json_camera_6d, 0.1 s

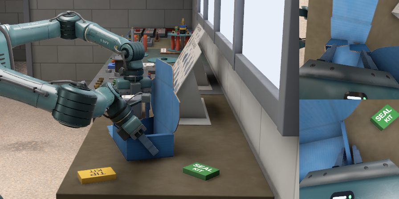R 7 145 1434, 62 74 26, 25 13 -96, 21. L -50 51 1618, 2 97 22, 98 -6 20, 75. Base. Camera 1305, 0 -97 -23
{"right": {"position": [0.007, 0.145, 1.434], "rotation": [0.747, -0.656, 0.105, 0.247, 0.128, -0.961], "gripper": 0.021}, "left": {"position": [-0.050, 0.051, 1.618], "rotation": [-0.205, -0.216, 0.955, 0.979, -0.061, 0.197], "gripper": 0.075}, "base": [0.000, 0.000, 0.000]}

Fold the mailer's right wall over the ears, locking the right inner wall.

{"right": {"position": [0.018, 0.145, 1.436], "rotation": [0.703, -0.698, 0.135, 0.238, 0.053, -0.970], "gripper": 0.021}, "left": {"position": [-0.051, 0.063, 1.619], "rotation": [-0.202, -0.215, 0.956, 0.979, -0.050, 0.195], "gripper": 0.075}, "base": [0.000, 0.000, 0.000]}
